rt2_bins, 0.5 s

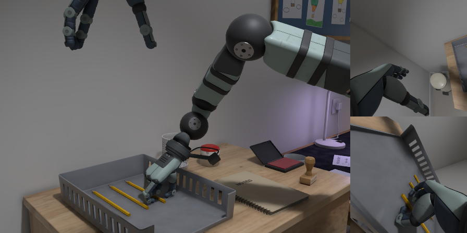R 539 -312 3, 12 -11 -99, 71 71 1, 19, tips 14 17 90, 14 61 92, 5 37 62, -8 34 55. L 561 -2 377, 0 0 -100, -100 0 0, 81, tips 13 10 103, 18 -89 104, 3 -89 105, -11 -90 102. Camera 445 464 372, 7 -98 -20, -100 -7 0

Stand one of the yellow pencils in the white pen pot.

0 128 128 127 128 128 128 226 129 130 128 129 122 128 128 128 128 128 128 128 128 128 128 128 128 128 0 128 128 128 128 128 128 128 128 128 128 128 128
